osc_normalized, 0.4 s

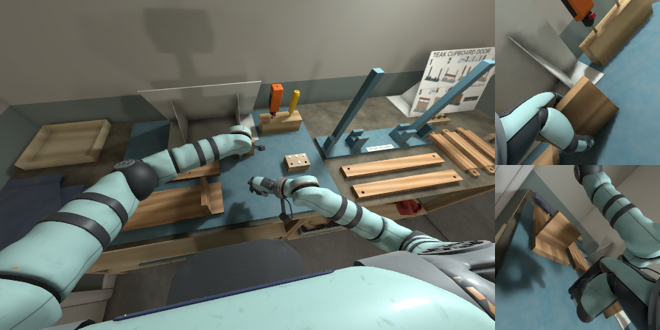R 347 -82 56, 21 25 -95, 61 72 33, 0, tips 18 37 68, 14 40 105, 5 37 62. L 543 -63 42, 0 0 -100, -100 -1 0, 33, tips 13 -16 104, 18 -62 105, 3 -62 105. Base. Head -10 52. Camera 104 -13 596, 55 -11 -83, -17 -98 1

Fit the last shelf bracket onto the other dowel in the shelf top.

[0.000, 0.000, 0.000, 0.000, 0.000, 0.000, 1.00, 0.000, 0.000, 0.000, 0.000, 0.000, 0.000, 0.000, 0.000, 0.000, -0.004, 0.003, -0.027, 0.000, 0.000, 0.000, 0.25, -0.001, -0.022, 0.000, 0.002, 0.009, 0.000, 0.000, 0.017, 0.000, 0.000, 0.000, 0.000, 0.000, 0.000]
